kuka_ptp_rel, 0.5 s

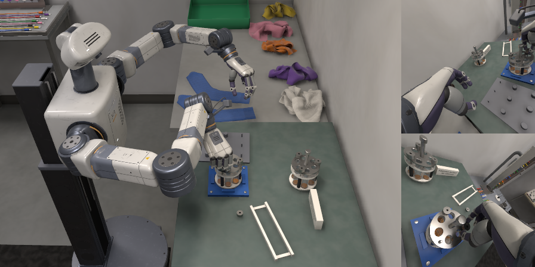R joints 104 28 -96 115 76 -113 135, 489 -127 113, 0 0 -100, 59 -81 0, 12, tips 16 28 123, 15 66 125, 7 44 72, -10 41 63, -21 40 57. L joints 92 62 -77 105 100 -55 13, 560 187 183, 0 -30 -95, -82 55 -17, 38, tips 15 -21 124, 24 -73 126, 6 -73 125, -10 -40 66, -21 -39 59. Torso joints 617. Camera 495 -1082 1069, -6 76 -65, 100 4 -4

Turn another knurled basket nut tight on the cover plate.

R: PTP_REL {A1 -0.01, A2 -0.02, A3 -0.01, A4 -0.05, A5 -0.01, A6 0.01, A7 -0.03}
R: GRIP(0.0)
R: SET_thumb({thumb_x -9.9, thumb_y 11.9, thumb_z 0.3})
R: SET_index({index_x 10.0, index_y -10.8, index_z -0.2})
L: PTP_REL {A1 -0.02, A2 -0.01, A3 0.00, A4 -0.05, A5 0.02, A6 0.01, A7 -0.04}
L: GRIP(38.3)
